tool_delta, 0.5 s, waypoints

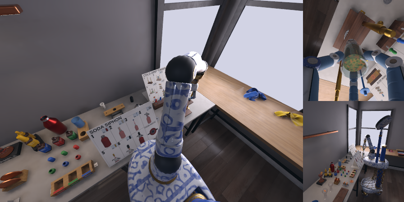R 267 552 543, -5 100 7, -53 -8 84, 45, tips 0 -30 146, 27 15 146, -26 15 146. Base. Camera 789, 0 75 67, 100 0 0

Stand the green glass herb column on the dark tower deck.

R500498528502500500485t500508497i490494496m510493496 B500500500
